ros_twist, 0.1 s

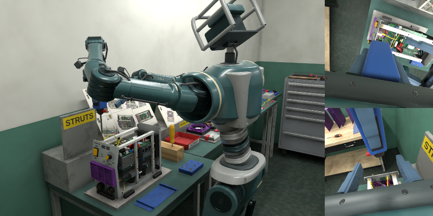R 433 261 1201, -1 91 -41, 100 2 0, 69. L 432 320 1234, -1 0 -100, 9 -100 0, 43. Base. Camera -421 1026 1480, 59 -77 -26, -80 -60 -2

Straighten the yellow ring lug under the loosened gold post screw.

right_twist: {linear: {x: 0.047, y: -0.008, z: -0.099}, angular: {x: -0.22, y: 0.02, z: -0.10}}
right_gripper: {position: 0.029}
left_twist: {linear: {x: 0.010, y: 0.024, z: -0.003}, angular: {x: 0.08, y: -0.05, z: 0.64}}
left_gripper: {position: 0.033}
cmd_vel: {linear: {x: 0.000, y: 0.000}, angular: {z: 0.00}}
